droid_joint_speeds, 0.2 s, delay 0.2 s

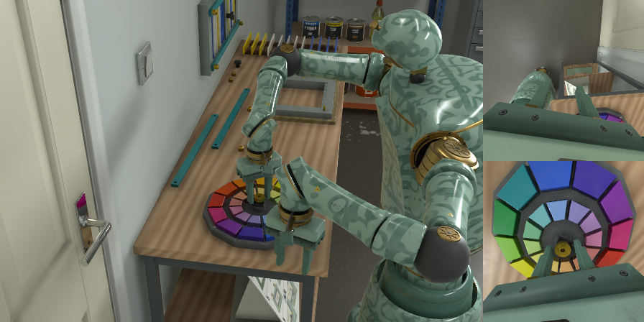R joints 112 12 -105 94 -110 90 -62, 496 -6 61, 0 0 -100, 90 43 0, 40. L joints 120 76 -98 121 136 -116 144, 432 356 146, 0 0 -100, 87 -49 0, 48. Torso joints 208. Base. Camera 528 1282 973, 1 -85 -53, -100 -1 -1

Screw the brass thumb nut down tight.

[0.00, 0.00, 0.00, 0.01, 0.00, 0.00, -0.01, 0.82, 0.00, 0.00, 0.00, 0.00, 0.00, 0.00, 0.00, 0.57, 0.000, 0.000, 0.000, 0.00]
